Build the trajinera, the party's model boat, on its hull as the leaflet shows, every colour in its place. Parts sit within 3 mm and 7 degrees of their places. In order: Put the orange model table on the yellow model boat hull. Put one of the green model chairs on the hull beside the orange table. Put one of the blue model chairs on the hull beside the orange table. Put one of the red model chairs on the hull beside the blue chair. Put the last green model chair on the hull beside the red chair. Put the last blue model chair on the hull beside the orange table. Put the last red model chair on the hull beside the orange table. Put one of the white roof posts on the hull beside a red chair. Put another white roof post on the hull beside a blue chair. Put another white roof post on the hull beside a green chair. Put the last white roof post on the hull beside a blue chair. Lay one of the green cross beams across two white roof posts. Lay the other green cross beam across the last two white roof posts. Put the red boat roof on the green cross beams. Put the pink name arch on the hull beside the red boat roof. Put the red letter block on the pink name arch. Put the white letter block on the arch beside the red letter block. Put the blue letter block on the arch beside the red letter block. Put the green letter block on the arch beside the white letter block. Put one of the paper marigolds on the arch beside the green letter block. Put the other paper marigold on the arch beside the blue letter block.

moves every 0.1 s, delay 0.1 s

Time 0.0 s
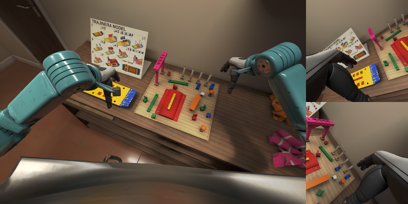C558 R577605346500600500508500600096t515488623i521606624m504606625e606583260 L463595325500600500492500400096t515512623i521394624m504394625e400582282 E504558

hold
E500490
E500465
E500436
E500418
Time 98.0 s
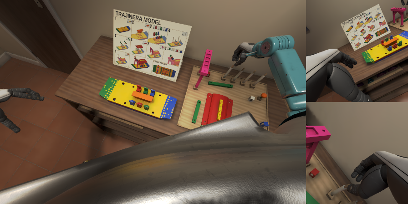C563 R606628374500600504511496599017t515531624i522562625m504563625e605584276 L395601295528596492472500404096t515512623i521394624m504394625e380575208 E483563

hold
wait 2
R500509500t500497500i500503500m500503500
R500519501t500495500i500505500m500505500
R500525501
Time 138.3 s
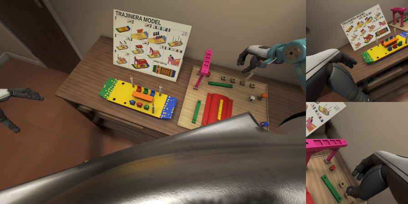C563 R602613355499600503493496600027t515526625i522568625m504568625e616577258 L395601295528596492472500404096t515512623i521394624m504394625e380575208 E483563

R551497519501506499500
R551501518500505499500
R544512516500504499500
R534526513500504499500
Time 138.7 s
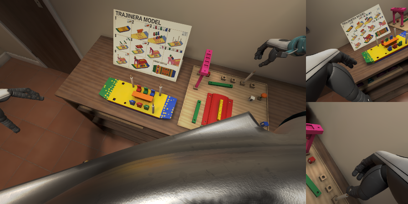C563 R624613362500600503501497600027t515526625i522568625m504568625e618572264 L395601295528596492472500404096t515512623i521394624m504394625e380575208 E483563

R522535508
R510534503
R503524501
R500511500
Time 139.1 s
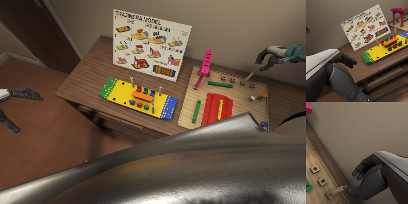C563 R632626365500600503504497600027t515526625i522568625m504568625e616573270 L395601295528596492472500404096t515512623i521394624m504394625e380575208 E483563

R500503500
hold
hold
R499509500
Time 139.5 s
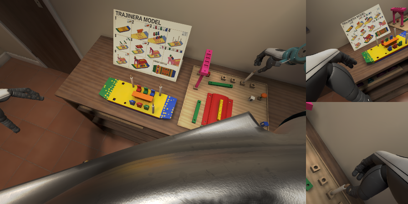C563 R632628365500600504504496600027t515526625i522568625m504568625e616574270 L395601295528596492472500404096t515512623i521394624m504394625e380575208 E483563

R499519499
R500525499
R500525500
R500523500
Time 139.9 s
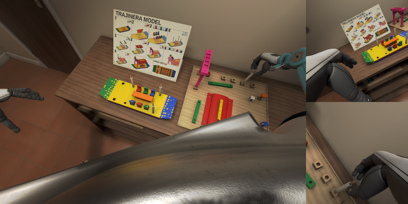C563 R632636365500600503504497600027t515526625i522568625m504568625e614577271 L395601295528596492472500404096t515512623i521394624m504394625e380575208 E483563

R500521500
R500513500
hold
hold
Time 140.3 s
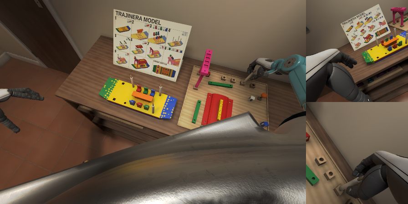C563 R632642365500600504504496600027t515526625i522568625m504568625e611579273 L395601295528596492472500404096t515512623i521394624m504394625e380575208 E483563

hold
Rt500506501i500496501m500496501
hold
Rt500507500m500496501
Rt501509499i500496500m500496501
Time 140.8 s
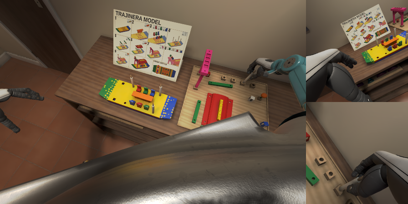C563 R632642365500600504504496600020t515530625i522565626m504565626e611579273 L395601295528596492472500404096t515512623i521394624m504394625e380575208 E483563

Rt501507499i500496500m500496500
Ri500496500m500495500
Ri500495500m500494499
Ri500495499m500495499
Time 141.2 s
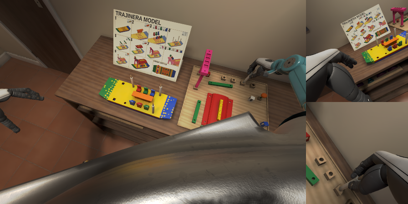C563 R632642365500600504504496600008t516538625i522561626m504560626e611579273 L395601295528596492472500404096t515512623i521394624m504394625e380575208 E483563

Rm500496499
Rt499501500i499496499m500495499
Rt499503499i499495498m500494498
Ri499494498m500494497
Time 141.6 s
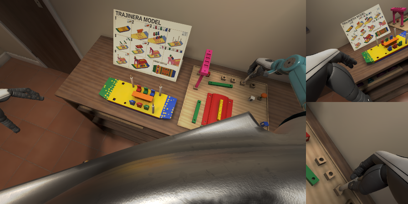C563 R632642365500600504504496600005t516536625i521557626m504556626e611579273 L395601295528596492472500404096t515512623i521394624m504394625e380575208 E483563

Rt498504498
R500493500t498506498
R500481500t498508497i500497499m501498498
R499467499
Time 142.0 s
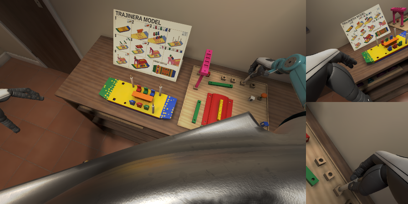C563 R632640365500600504504496600004t515535625i521554625m504554625e611579273 L395601295528596492472500404096t515512623i521394624m504394625e380575208 E483563

R496456498
R487451495
R477452491
R466462486500499501500
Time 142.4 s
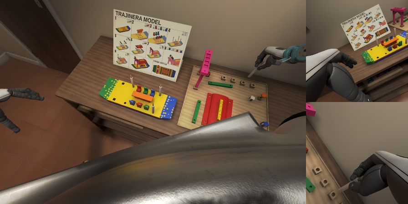C563 R628622363501600504504496600004t514536624i521554625m504556625e616574268 L395601295528596492472500404096t515512623i521394624m504394625e380575208 E483563

R457475482500498501500
R451488479
R448497479500498500500
R446502480
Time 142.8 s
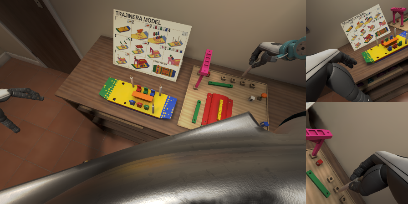C563 R610613356500600504502496600004t514536624i521554625m504556625e617574260 L395601295528596492472500404096t515512623i521394624m504394625e380575208 E483563

R445504480500498500500
R445505481499497501500
R446505482
R445504484500498501500
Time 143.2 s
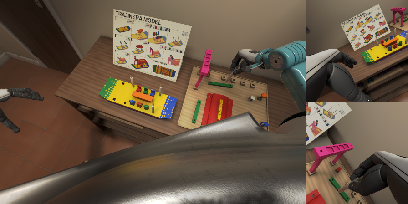C563 R587614348500600504499496600004t514536624i521554625m504556625e613580255 L395601295528596492472500404096t515512623i521394624m504394625e380575208 E483563

R445504484500498500500
R445504485500498500500
R444504486500498500500
R444504488500498501500
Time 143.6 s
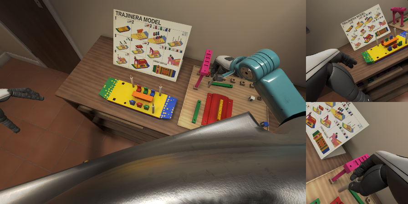C563 R564616342500600504497496600004t514536624i521554625m504556625e606587257 L395601295528596492472500404096t515512623i521394624m504394625e380575208 E483563

R444504489500498501500
R444504489499498500500
R443504490499497500500
R443504491
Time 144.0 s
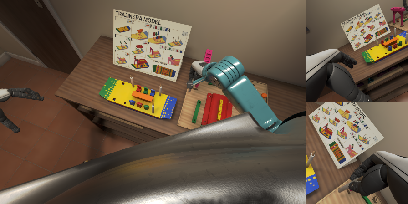C563 R540618337500600504494496600004t514536624i521554625m504556625e593596263 L395601295528596492472500404096t515512623i521394624m504394625e380575208 E483563

R443504492500498501500
R443504493500498501500
R443504494500498500500
R443504495500498500500e457505513
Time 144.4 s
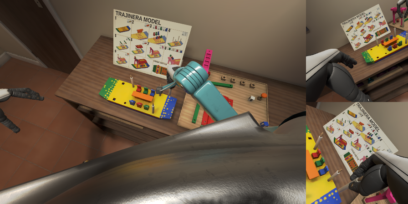C563 R516620334500600504491496600004t514536624i521554625m504556625e574603268 L395601295528596492472500404096t515512623i521394624m504394625e380575208 E483563

R443504495500498500500e464499520
R443504496500498500500e464497519
R444504497500498501500e459496513
R443504498500498501500
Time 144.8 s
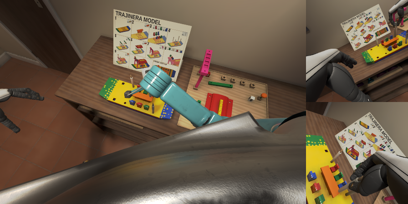C563 R492621333500600504488496599004t514536624i521554625m504556625e557603276 L395601295528596492472500404096t515512623i521394624m504394625e380575208 E483563

R443504499500497501500
R446509499e465488516
R453519499500498500500e477485525
R467527501e489486525
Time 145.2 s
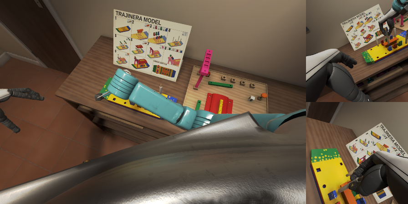C563 R468624332500600504485496599004t514536624i521554625m504556625e539600280 L395601295528596492472500404096t515512623i521394624m504394625e380575209 E483563

R484531501e500491519
R497525500e506495512
R501513500e506499506
hold
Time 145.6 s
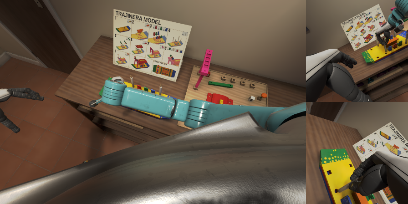C563 R462635332500600504485496599004t514536624i521554625m504556625e537596289 L395601295528596492472500404096t515512623i521394624m504394625e380575208 E483563

hold
hold
R501501500499500502500
R500502500498500503500
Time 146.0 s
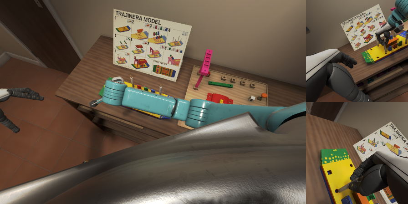C563 R462635332499600504485496599004t514536624i521554625m504556625e537595289 L395601295528596492472500404096t515512623i521394624m504394625e380575208 E483563

R500502500498500503500
R500502500499500502500
hold
hold
